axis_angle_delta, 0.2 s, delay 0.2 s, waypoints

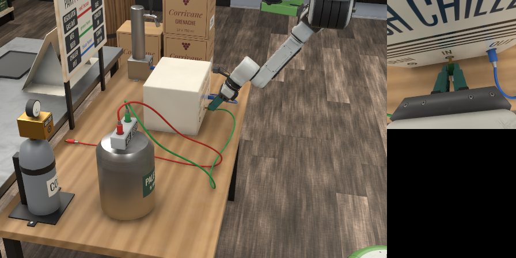R 781 -268 66, 54 15 -83, 26 -97 0, 15. Base. Camera 98 1369 1016, 36 -78 -52, -90 -44 3

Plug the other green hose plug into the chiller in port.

position: 0.9 0.3 0.1; rotation: -0.34 0.94 -0.05 0.4; gripper: 0.0
base: 0.0 0.0 0.0
